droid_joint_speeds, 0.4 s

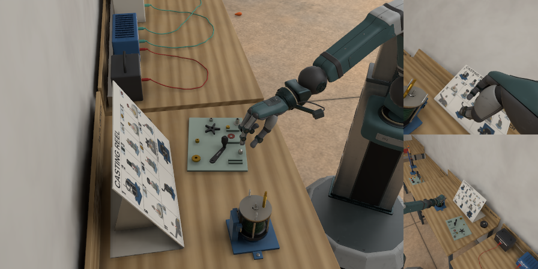R joints 39 14 104 -6 10, 581 -397 212, 47 -25 -85, 57 -64 51, 10, tips 15 29 124, 15 65 126, 7 43 74. Torso joints 476. Base. Camera 1394 -198 969, -69 -28 -66, -38 92 0

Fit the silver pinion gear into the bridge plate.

[0.36, -0.10, 0.29, -0.35, -0.13, 0.90, 0.000, 0.000, 0.000, 0.000, 0.000, 0.000, 0.000, 0.000, 0.000, 0.000, 0.000, 0.000, 0.000]
